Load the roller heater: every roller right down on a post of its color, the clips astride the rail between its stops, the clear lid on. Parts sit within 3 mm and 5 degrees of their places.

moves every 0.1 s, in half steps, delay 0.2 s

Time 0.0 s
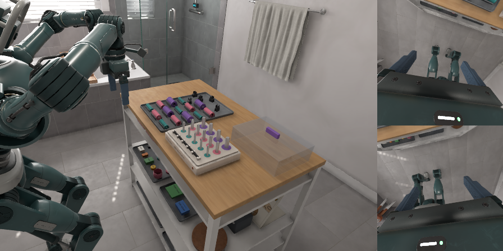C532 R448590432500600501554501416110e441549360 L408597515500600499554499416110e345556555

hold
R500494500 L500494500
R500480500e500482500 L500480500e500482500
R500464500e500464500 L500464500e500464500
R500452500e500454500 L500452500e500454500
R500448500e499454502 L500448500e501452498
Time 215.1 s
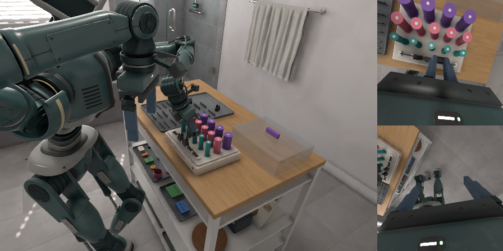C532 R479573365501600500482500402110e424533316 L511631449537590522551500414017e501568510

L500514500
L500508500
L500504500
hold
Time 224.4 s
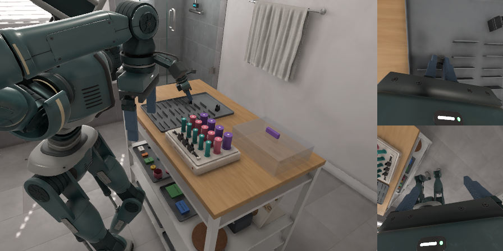C532 R479573365501600500482501402110e424533316 L512658574540591514532500405017e421578569

L501446491
L500444469e482506498
L501448446500498500500e494508499
L505454421500496500500e506500501
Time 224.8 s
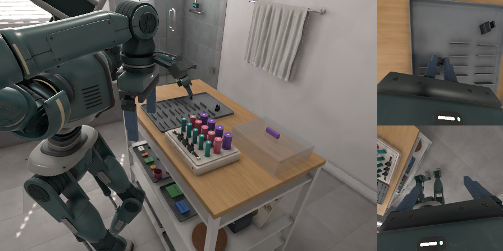C532 R479574365501600500482500402110e424533316 L512647573540591514532500405017e417578569

L505458402500496500500e519496503
L504462396500496500500e532500501
L505464394500496500500
L503468393498496499500
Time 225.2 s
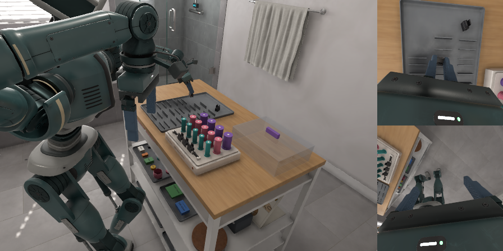C532 R479574365501600500482500402110e424533316 L512638557539591514533500406017e419578569

L503472391498494499500
L505472394500494500500
L505476394500496500500
L503480393498496499500
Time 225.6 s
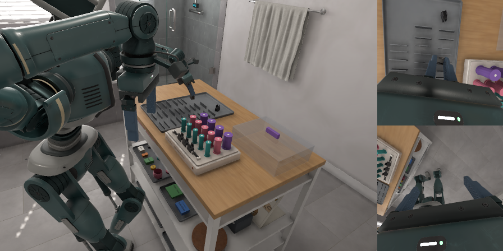C532 R479574365501600500482500402110e424532316 L513631534539591516537500407017e430576569

L503482393498494499500
L504484392500494500500
L504486392500494500500e616474443
L503490393e609472432
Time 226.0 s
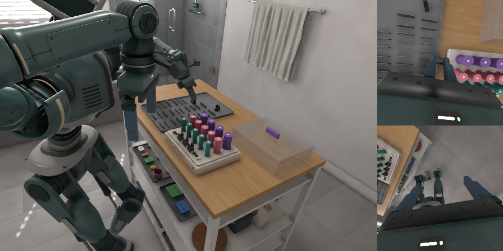C532 R479573365501600500482500402110e424532316 L514626511539591517540500409017e452573565

L503492393498496499500
L505496394498494499500
L504498392500494500500
L503502393500496500500e578490398
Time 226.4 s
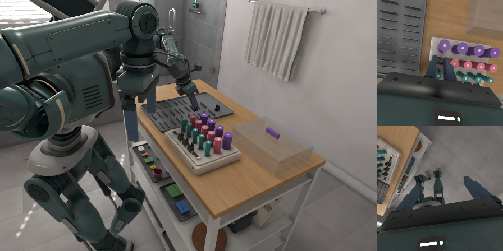C532 R479573365501600500482500402110e424533316 L514624488538590519544500410017e476568550

L503506393498496499500e566494395
L503512393498496499500e555500393
L503518393497496501500e545506391
L504522399
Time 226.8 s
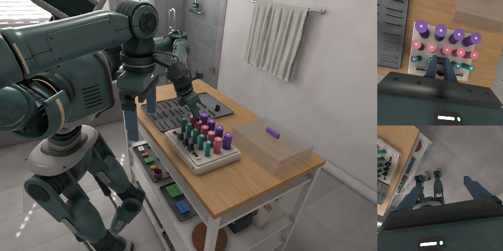C532 R479573365501600500482500402110e424533316 L515625462537590521548500412017e497566522

L504526411500498500500
L501536434
L501540461
L501534484498500499500
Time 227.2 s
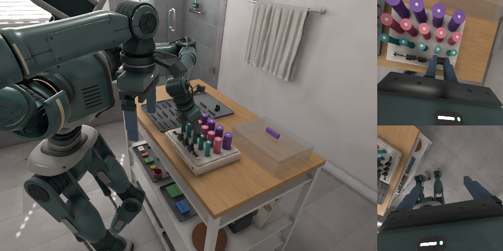C532 R479573365501600500482500402110e424532316 L516629443536591522550501413017e502569505

L500522496
L500514500
L500510500
hold
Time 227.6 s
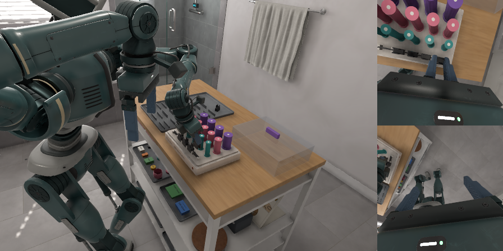C532 R479573365501600500482500402110e424532316 L516636437536591521551500414017e503573499

hold
hold
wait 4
L498516499
L498532499
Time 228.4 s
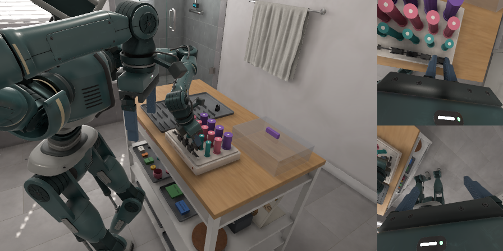C532 R479574365501600500482501402110e424532316 L516637437536591521550500414017e503574499

L498534499499500502500e500510496
L500526500e499510497
L500524500e499514497
L500526500e499512497
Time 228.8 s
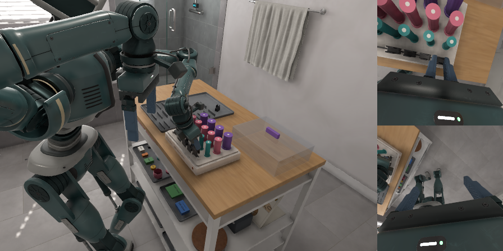C532 R479574365501600500482501402110e424533316 L516643437536591521550500414017e503576498

L498530499
L500534500
L499530502501500503500
hold
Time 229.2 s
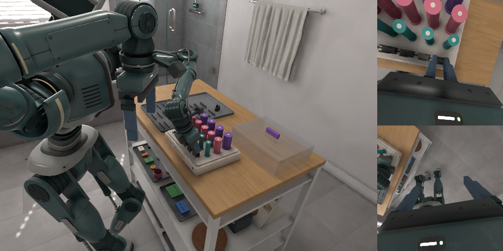C532 R478573365501600500482500402110e424532316 L516646437537591521551500414017e503578498

hold
L499510502
L499500502
L499498502
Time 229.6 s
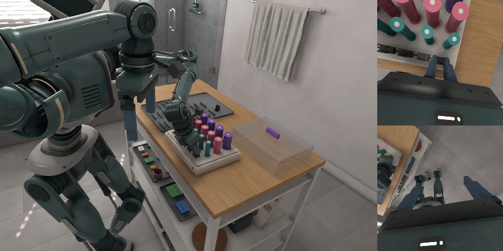C532 R478573365501600500482501402110e424532316 L516647437537590522551500414017e503579497

hold
hold
hold
L497496501500500500510
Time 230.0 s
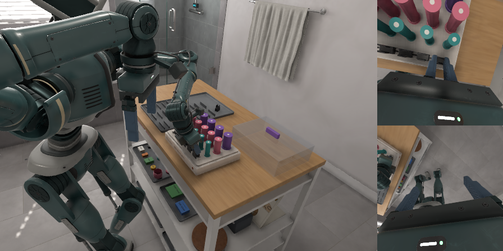C532 R479573365501600500482501402110e424532316 L516647437536591521551500414017e503579498

L497496501500500500509
hold
hold
hold
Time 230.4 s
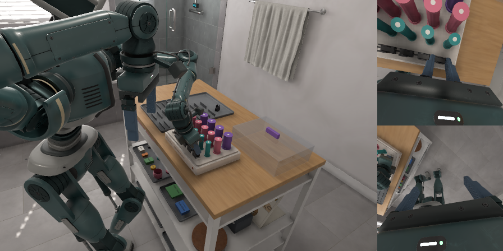C532 R479573365501600500482500402110e424532316 L515647437536591521551500414026e503579498

hold
L500488500
L502472501
L502456504
L502446508500502500500
